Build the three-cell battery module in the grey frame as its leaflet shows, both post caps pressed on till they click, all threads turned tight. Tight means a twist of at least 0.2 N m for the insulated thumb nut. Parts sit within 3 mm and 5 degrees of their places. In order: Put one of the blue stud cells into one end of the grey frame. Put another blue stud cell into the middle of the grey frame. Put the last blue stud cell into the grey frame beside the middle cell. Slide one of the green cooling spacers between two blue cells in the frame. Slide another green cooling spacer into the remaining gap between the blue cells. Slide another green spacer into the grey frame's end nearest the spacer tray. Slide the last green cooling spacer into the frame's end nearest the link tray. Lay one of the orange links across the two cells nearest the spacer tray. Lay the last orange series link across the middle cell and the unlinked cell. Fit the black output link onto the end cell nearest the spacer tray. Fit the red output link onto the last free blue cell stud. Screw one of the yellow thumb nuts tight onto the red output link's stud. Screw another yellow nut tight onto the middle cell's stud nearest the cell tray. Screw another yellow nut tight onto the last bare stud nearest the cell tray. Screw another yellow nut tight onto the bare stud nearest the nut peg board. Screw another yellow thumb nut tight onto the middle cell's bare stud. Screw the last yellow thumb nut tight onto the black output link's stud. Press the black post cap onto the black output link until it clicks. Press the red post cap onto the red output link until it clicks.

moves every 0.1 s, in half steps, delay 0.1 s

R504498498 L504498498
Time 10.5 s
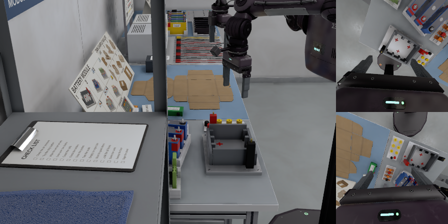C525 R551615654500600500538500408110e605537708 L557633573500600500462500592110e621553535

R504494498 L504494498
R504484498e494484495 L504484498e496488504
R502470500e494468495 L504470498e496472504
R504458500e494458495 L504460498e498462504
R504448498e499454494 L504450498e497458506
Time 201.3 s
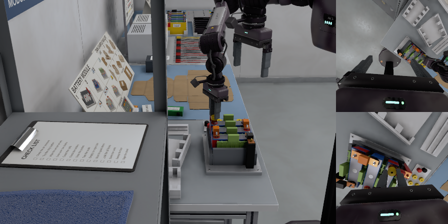C525 R544673606500600501466500594024e561574671 L560601534500600500449500586110e629521506

R504498498500616500500e500506498
R504498498500616500500
R504498498500616500500
R504498498500616500500
R504498500500614500500
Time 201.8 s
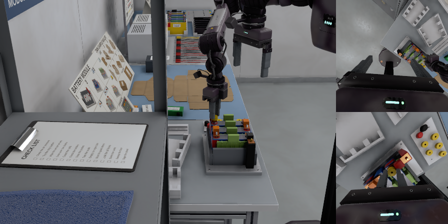C525 R544673606500600500569500572024e562576672 L560601534500600500449500586110e629521506

R504498500500616500500
R504498498500616500500e500508496
R504498498500616500500
R504498498500616500500
R504498498500614500500
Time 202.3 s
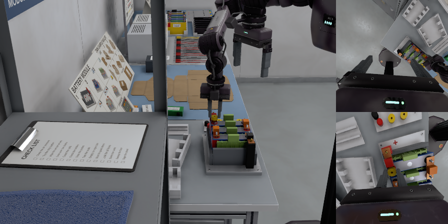C525 R544673606500600500591500459024e564580673 L560601534500600500449500586110e629521506

R504498498500610500510
R504498498500590500508e498504496
R504498498500556500500
R504496498500486500500
R504496498500418500500
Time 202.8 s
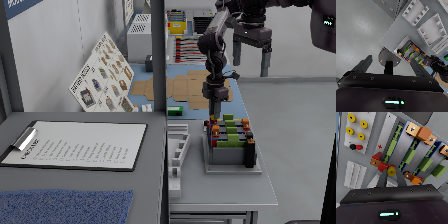C525 R544673606500600500555500417032e564581673 L560601534500600500449500586110e629521506

R502496500500390500500
R502498502500384500500
R502498502500384500500
R502498500500386500500e491488489
R502498498500386500500
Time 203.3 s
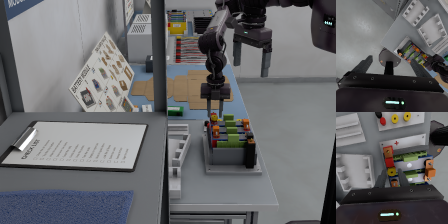C525 R544673606501600500600499500032e564579673 L560601534500600500449500586110e629521506

R502498498500386500500
R504498500500384500500
R504498500500384500500
R502498500500384502500e493486493
R502498500500386502500
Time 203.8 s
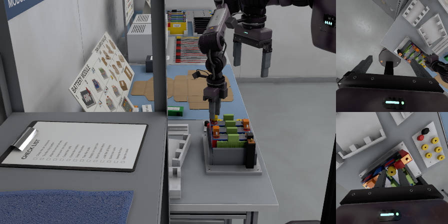C525 R544673606500600501534499594032e562575672 L560601534500600500449500586110e629521506

R502498500500386500500
R502498498500386500500
R502498498500384500500
R504498498500384500500
R504498500500384500500
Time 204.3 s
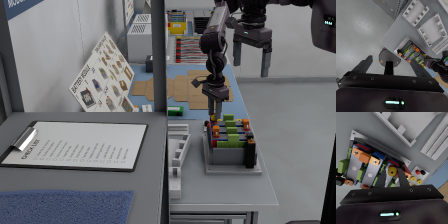C525 R543673606500600501440499580032e561574671 L560601534500600500449500586110e629521506

R502498500500384500500e493486491
R502498500500386500500
R504498498500386500500
R504498498500386500500
R502498500500388500483
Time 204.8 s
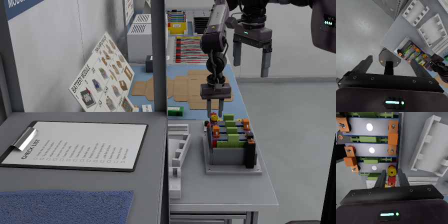C525 R544673606499600500402499481032e560571670 L560601534500600500449500586110e629521506

R502498500500408500500
R504498500500436500500e495490491
R504498498500466500500
hold
hold
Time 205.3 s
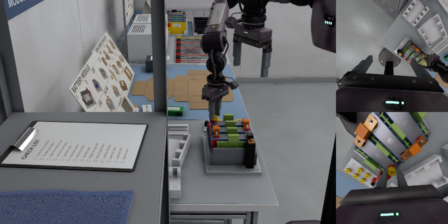C525 R544673606500600500432500427025e560568670 L560601534500600500449500586110e629521506

hold
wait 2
R504500500500550500500
R504500500500598500500
R504500500500614500500
R504500500500616500500
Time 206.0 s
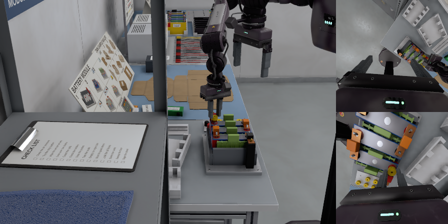C525 R544673606499600500403499478025e560570670 L560601534500600500449500586110e629521506

R504500500500616500500
R504500498500616500500e498506496
R504500498500614500500
R504500498500614500500
R504500500500616500500
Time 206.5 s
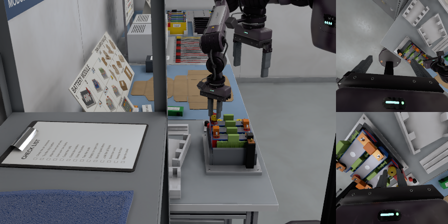C525 R544673606500600500428499570025e561572671 L560601534500600500449500586110e629521506

R504500500500616500500
R504500498500616500500
R504500498500616500500
R504500498500614500500e500506498
R504500498500614500500
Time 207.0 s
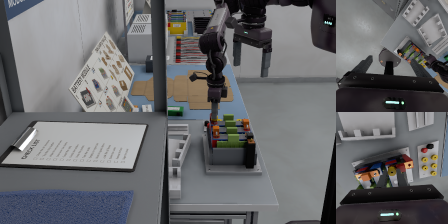C525 R544673606500600500531500595025e562576672 L560601534500600500449500586110e629521506

R504500498500616500500
R504500498500616500500
R504500498500616500500
R504500498500616500500
R504500498500614500500e500506498
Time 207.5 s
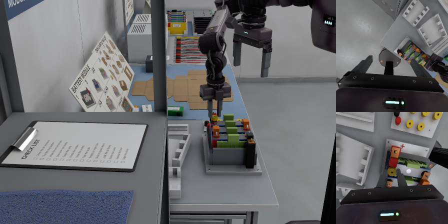C525 R544673606500600500599500514025e563578672 L560601534500600500449500586110e629521506

R504500498500614500500
R504500498500616500500
R504500498500612500510
R504500498500590500507
R504498498500556500500
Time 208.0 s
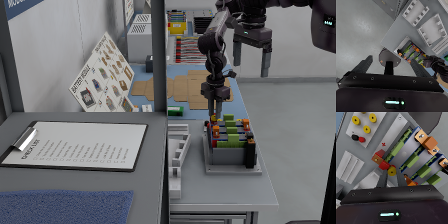C525 R544673606500600500554500416025e564581673 L560601534500600500449500586110e629521506

R504498498500486500500
R504496498500418500500
R502496500500388500500e492486495
R500498500500386500500
R502498500500386500500
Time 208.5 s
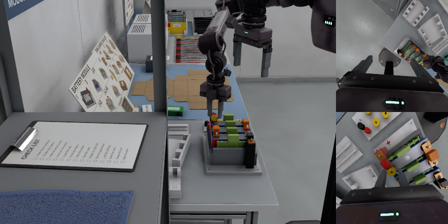C525 R544673606501600500590500457032e564580673 L560601534500600500449500586110e629521506

R504498500498384500500
R502498500500384500500
R502498500500384502500e491488489
R504498498500384502500
R502496498500386500500
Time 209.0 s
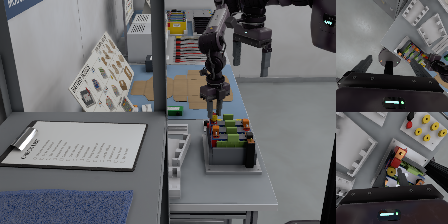C525 R544673606500600500579500562032e563577672 L560601534500600500449500586110e629521506

R504498500500386500500
R502498500500384500500
R502498500500384500500
R502498500500386500500e493488491
R504498500500386500500
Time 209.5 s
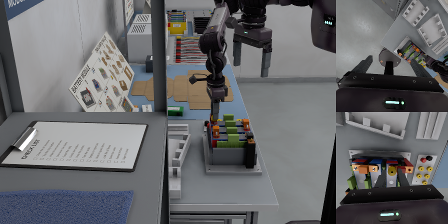C525 R544673606500600501480499598032e562575671 L560601534500600500449500586110e629521506

R504498498498384500500
R504498498500386500500
R502498500500386500500
R502498500500384500500e493486491
R502498500500384500500
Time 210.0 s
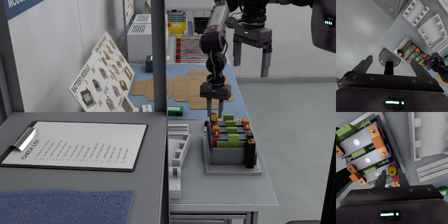C525 R544673606500600500403500526032e561572671 L560601534500600500449500586110e629521506

R502498498498384500500
R504500498498390500483
R504500500500410500500
R504500500500436500500
R502498498500466500500
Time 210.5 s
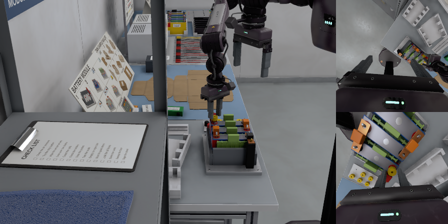C525 R544673606500600500425500434026e560569670 L560601534500600500449500586110e629521506

hold
hold
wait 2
R502498498500546500500
R502498498500592500500e498504496
R502498498500606502500
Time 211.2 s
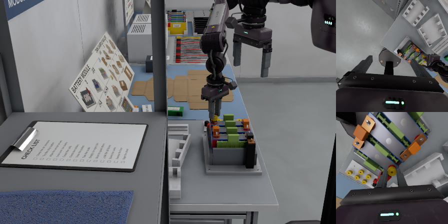C525 R544673606500600500422500438024e560569670 L560601534500600500449500586110e629521506

R502498498500606500500
R502498498500606500500
R502498498500606500500
R502498498500608500500
R502498500500608500500
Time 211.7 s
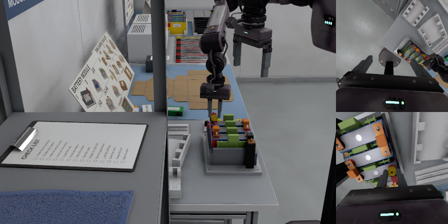C525 R544673606500600500410500544024e561573671 L560601534500600500449500586110e629521506

R502498500500608500500
R502498498500606500500e499506494
R502498498500606500500
R502498498502608500500
R504498500502608500500
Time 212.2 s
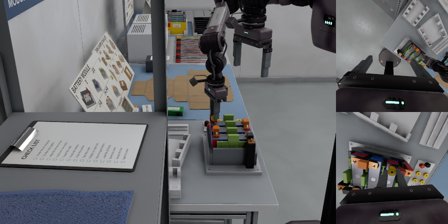C525 R544673606500600500482500598024e562574671 L560601534500600500449500586110e629521506

R504498500500606500500
R504498500500608500500
R504498500500608500500e500508496
R504498500500606500500
R504498498500606500500
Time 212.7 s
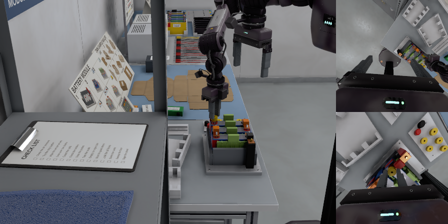C525 R543673606500600500582500558024e563578672 L560601534500600500449500586110e629521506

R504498498500608500500
R504498498500608500500
R504498498500608500500e500508496
R504498498500608500500
R504498498500606500500
